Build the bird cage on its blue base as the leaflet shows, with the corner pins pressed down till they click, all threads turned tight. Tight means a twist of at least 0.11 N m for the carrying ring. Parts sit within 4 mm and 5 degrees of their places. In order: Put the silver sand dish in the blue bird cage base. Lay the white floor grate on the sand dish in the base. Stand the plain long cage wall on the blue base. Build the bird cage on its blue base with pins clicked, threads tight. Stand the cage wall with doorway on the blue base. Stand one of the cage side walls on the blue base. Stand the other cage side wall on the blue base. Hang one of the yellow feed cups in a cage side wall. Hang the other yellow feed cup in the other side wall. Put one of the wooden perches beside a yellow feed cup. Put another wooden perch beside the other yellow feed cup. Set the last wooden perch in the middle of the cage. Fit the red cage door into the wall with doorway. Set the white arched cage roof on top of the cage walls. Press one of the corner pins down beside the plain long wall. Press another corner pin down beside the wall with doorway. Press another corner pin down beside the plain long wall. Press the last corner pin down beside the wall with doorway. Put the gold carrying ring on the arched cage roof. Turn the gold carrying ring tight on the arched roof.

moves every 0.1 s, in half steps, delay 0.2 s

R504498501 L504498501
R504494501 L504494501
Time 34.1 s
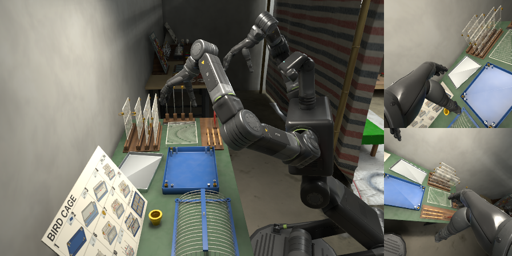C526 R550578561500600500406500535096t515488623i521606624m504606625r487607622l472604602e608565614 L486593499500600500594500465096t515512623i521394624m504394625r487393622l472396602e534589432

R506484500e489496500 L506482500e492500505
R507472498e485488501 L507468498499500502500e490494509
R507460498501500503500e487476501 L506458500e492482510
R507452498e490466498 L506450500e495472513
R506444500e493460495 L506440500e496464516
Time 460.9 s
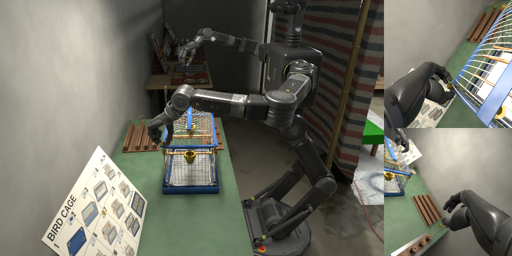C526 R487592649474594477428465440017t515531624i524563625m507563625r490541565l479539560e582578710 L469625481500600500590500457023t515472624i523434625m506434625r490460566l479461560e565581451

Lt500496500i500505500m500504500
Lt500496500i500505500m500504500
Lt500496500i500505500m500504500
Lt500501500i500505500m500504500
Li500505500m500499500
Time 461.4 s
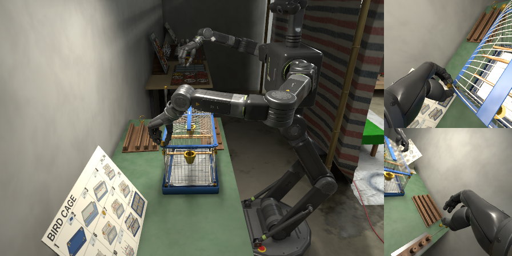C526 R487592649474594477428465440017t515531624i524563625m507563625r490541565l479539560e582578710 L469625481500600500590500457012t515467624i523441625m506439625r490460566l479461560e565581451

Lt500495498i500502499m500501499
Lt501487496i499503498m500504498r500500498l500499498
L503498499t501486496i499504497m500505498r500500497l501500497
Lt501489497l501500497
Lt501489497i499506498m500505498r500500497l501500497
Lr500500497
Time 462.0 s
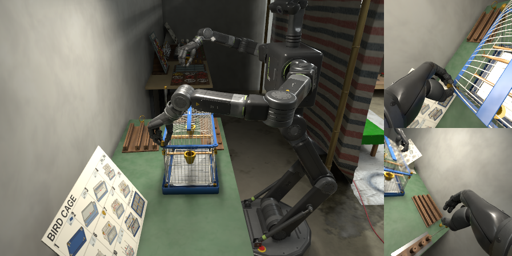C526 R487592649474594477428465440017t515531624i524563625m507563625r490541565l479539560e582578710 L469626481500600500590500457008t515465624i524444625m506441625r490460564l479461557e565581451

Ll500500498
Li499505498r500500497l500500498
L502494501
L502490501r500499497l500499498
hold
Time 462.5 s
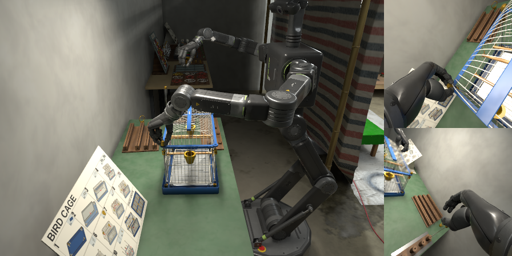C526 R487592649474594477428465440017t515531624i524563625m507563625r490541565l479539560e582578710 L469625481500600500590500457008t515465624i524444625m507441625r490460559l479461554e565581451

L500490500t501487496i498505498m499507497l500499498
Lt501485495i498506498r499499499l500499499
Lt502484495i498507498m499508497l500499499
Lr499499499
Lt501483494r500499499
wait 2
L502496501t501491497i499504498m500504498
L502500501t501500500i500501500m500501500
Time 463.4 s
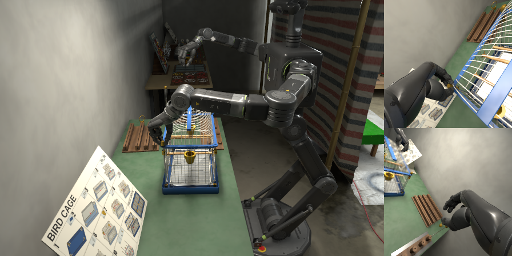C526 R487592649474594478428465440017t515531624i524563625m507563625r490541565l479539560e582578710 L469625481500600500590500457008t515466624i524444625m506441625r490458556l478459551e565581451

Lt500501500i500499500m500499500
L501496498t500501500i500498500m500498500
L500480496t500501500i500497500m500497500
L498458495t500502500i500497500m500497500
L496430494t500502500i500497500m500499500
L496412494i500496500m500499500r500501502l501502502
L498398495r500502506l500502505
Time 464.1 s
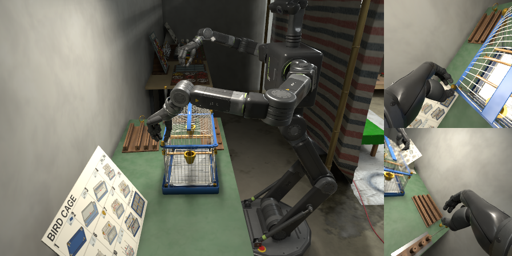C526 R487592649474594478428465440017t515531624i524563625m507563625r490541565l479539560e582578710 L468618480500600500590500457015t515469625i524440625m506438625r490458556l478459551e564579451

L501404498r500500505l500502505
L502436501r500501503
L504472501t500499500r500500502
Lr500500502l501500502
L503498499r500500502
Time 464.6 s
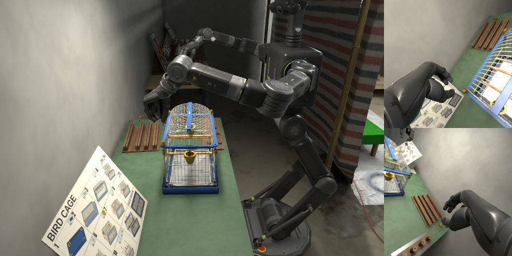C526 R487592649474594477428465440017t515531624i524563625m507563625r490541565l479539560e582578710 L468600480500600500590500457017t515470625i524437625m506437625r490460562l478461556e561574453

Lr500500502
Lr500500502l500500502
Lr500500502
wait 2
B500498500
B499494500
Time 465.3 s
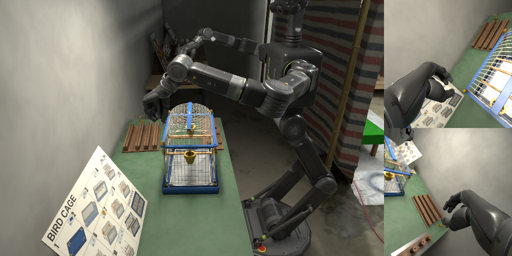C526 R487592649474594477428465440017t515531624i524563625m507563625r490541565l479539560e582578710 L468601480500600500590500457016t515469625i524437625m506437625r490459566l479461560e561574453

B499487500
B498479500
B497472501
B496466501
B496460501
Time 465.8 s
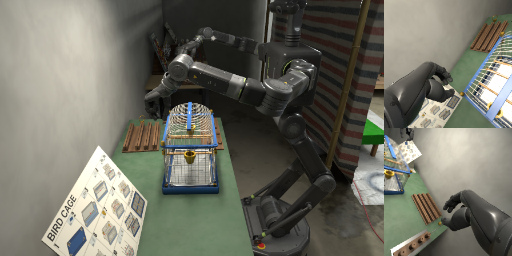C526 R488592657474594478428466439017t515531624i524563625m507563625r490541565l479539560e583578719 L469601488500600500590500457016t515469625i524437625m506437625r490459566l479461560e562574462

B496454501
B495449501
B494445501
B494442501
B494439501
